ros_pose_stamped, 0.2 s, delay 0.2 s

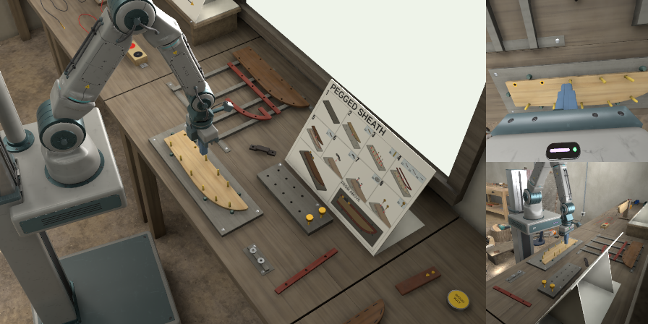R 434 -4 862, -1 1 -100, 23 -97 -1, 0. Base. Camera 128 -1191 2190, 23 62 -75, 94 -35 -1
pose: {position: {x: 0.4343, y: -0.0035, z: 0.8622}, orientation: {x: -0.993, y: -0.115, z: 0.004, w: 0.004}}
gripper: {position: 0.0000}
base: {forward: 0.0000, left: 0.0000, turn_left: 0.000}

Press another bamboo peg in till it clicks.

pose: {position: {x: 0.4401, y: -0.0109, z: 0.8487}, orientation: {x: -0.993, y: -0.116, z: 0.004, w: 0.002}}
base: {forward: 0.0000, left: 0.0000, turn_left: 0.001}
